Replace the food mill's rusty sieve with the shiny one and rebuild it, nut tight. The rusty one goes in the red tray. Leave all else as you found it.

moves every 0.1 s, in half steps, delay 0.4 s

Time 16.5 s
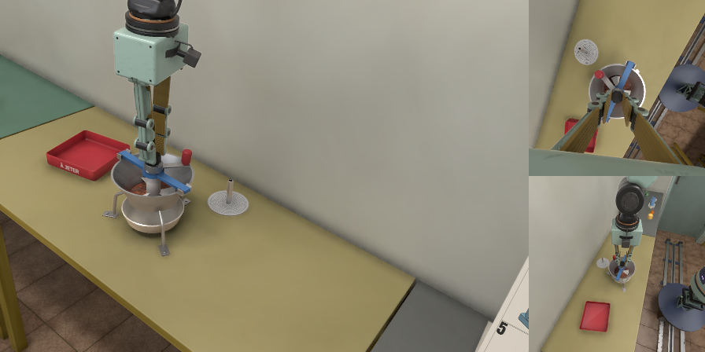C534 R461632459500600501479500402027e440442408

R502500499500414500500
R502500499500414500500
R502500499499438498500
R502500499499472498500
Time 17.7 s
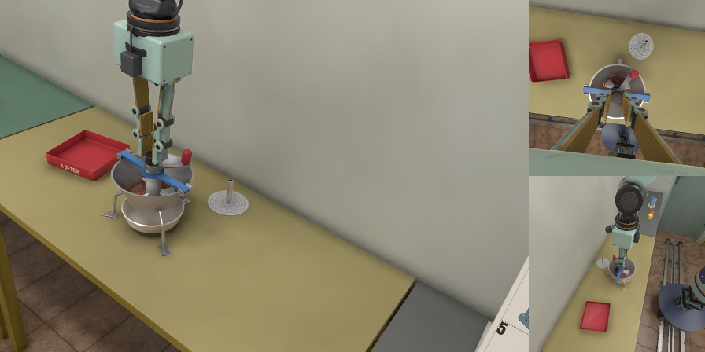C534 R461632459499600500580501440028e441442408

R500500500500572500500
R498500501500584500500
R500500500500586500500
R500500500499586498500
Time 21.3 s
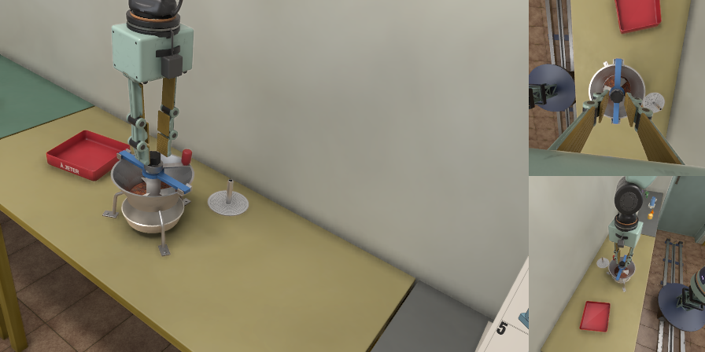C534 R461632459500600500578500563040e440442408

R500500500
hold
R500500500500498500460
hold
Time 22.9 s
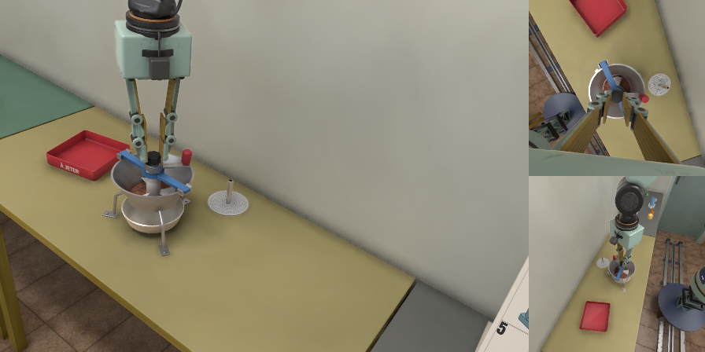C534 R461632458500600500586500551027e440442408

R499496498498414501500
R499496498498412501500
R499496498500412500500
R499496498500414500500
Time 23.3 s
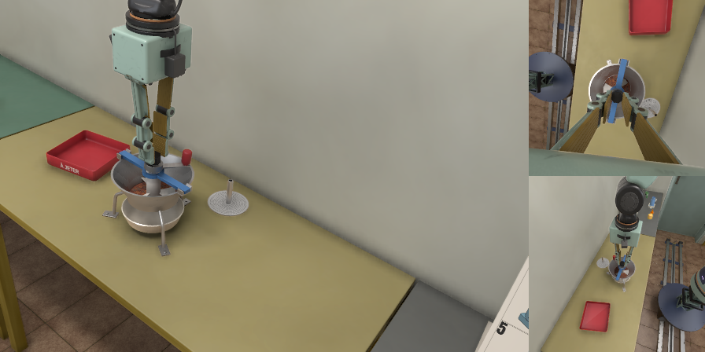C534 R462632459500600500540500592027e440442408

R499496498498414501500
R498496497500414500500
R498496497500414500500
R498494497498414501500
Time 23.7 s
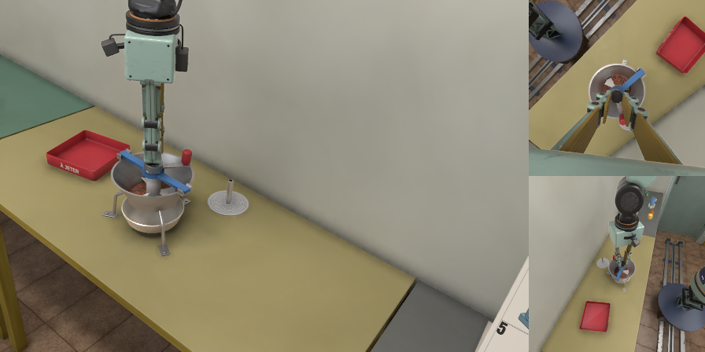C534 R462632459500600500478500598027e440442408

R498494497500414500500
R499494496500414500500
R499494496497414500500
R499494496500416500500
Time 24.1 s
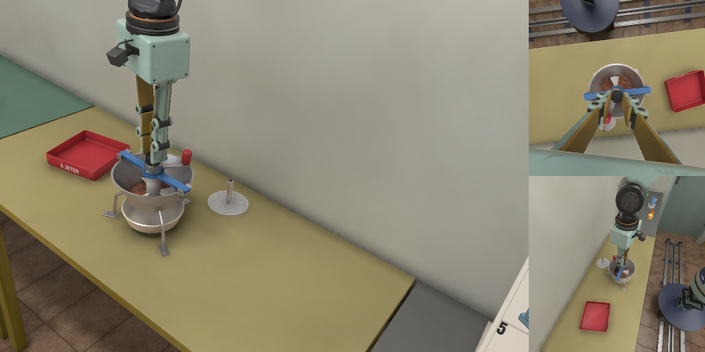C534 R461632459500600500426500567027e440442408

R499494496499418498500
R499494496499418498500
R499492496499418498500
R502492496499418498500
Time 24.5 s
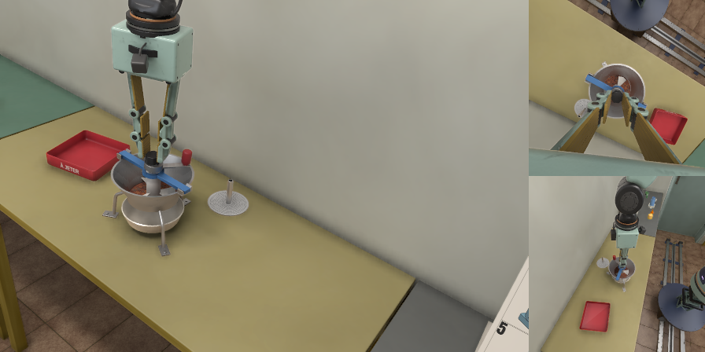C534 R461632459500600501401500511027e440442408

R502492496499418498500
R502492496499418498500
R502492496499418498500
R502492496500418500500
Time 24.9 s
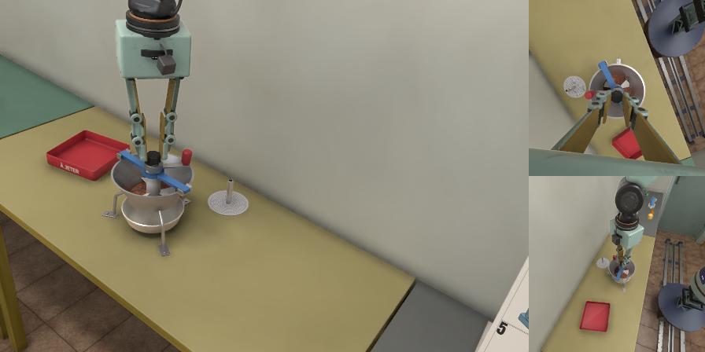C534 R461632459500600501412500453027e440442408

R503490498500418497500
R503490498499416498500
R503490498500414500500
R503490498502414499500
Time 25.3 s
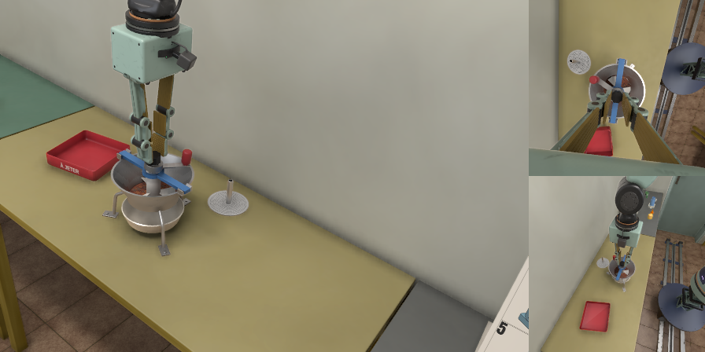C534 R461632459499600500453500412027e440442408

R503490498500414497500
R503490498500414500500
R503490500500414500500
R503488500502416499500
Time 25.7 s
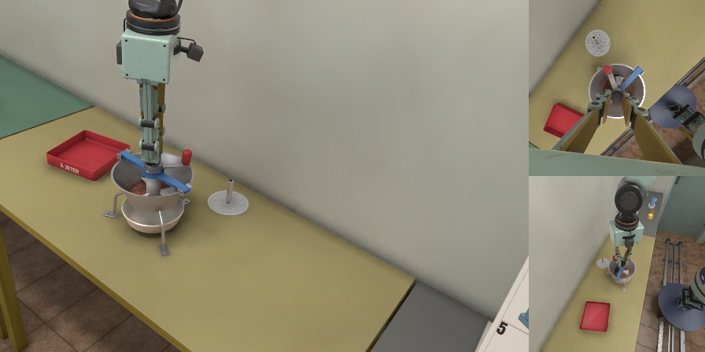C534 R461632459499600500512500401027e440442408

R503488500502442499500
R503488500502474499500
hold
hold
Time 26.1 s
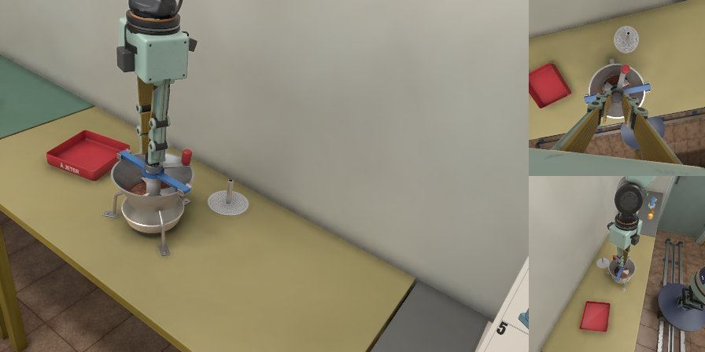C534 R461631458499600500568500426027e440442408

R503488500500502500513
hold
hold
hold
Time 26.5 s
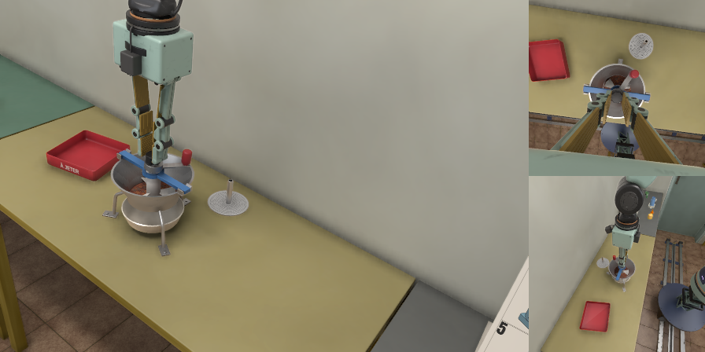C534 R461631458500600500580500441027e440442408

R500500500500502500500
R500504500500528500500
R499502498500560500500
R500500500500580500500
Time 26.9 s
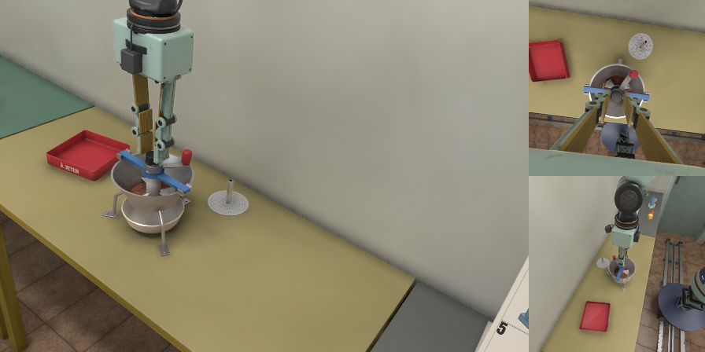C534 R462630458500600500580500440040e440441407

R500500500500586500500
R500500500500586500500
R500502500500584500500
R500502500500584500500
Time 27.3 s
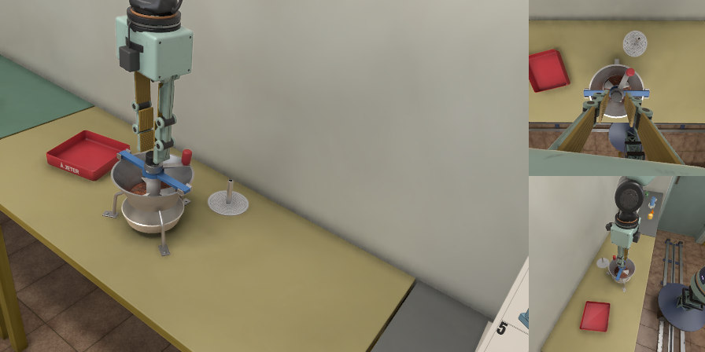C534 R461630458499600500561500421040e440441407

R500500500500584500500
R500500500500584500500
R500500500500584500500
R500502500500584500500
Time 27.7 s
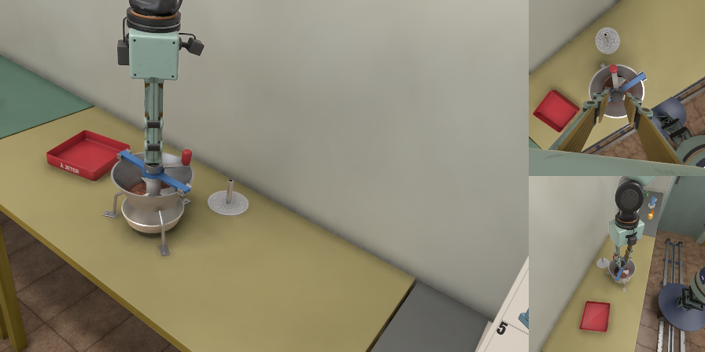C534 R461630458500600500504500400040e440442407

R500500500500584500500
R498500501500584500500
R498500501500584500500
R500502500500584500500
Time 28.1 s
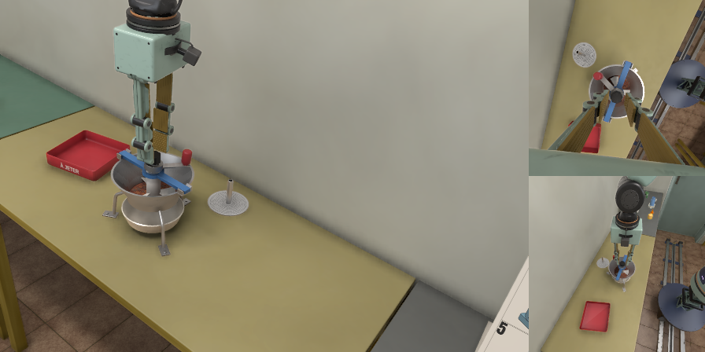C534 R461631458500600501446500416040e440442407

R500502500500584500500
R500500500498586501500
R500500500498584501500
R500500500500584500500
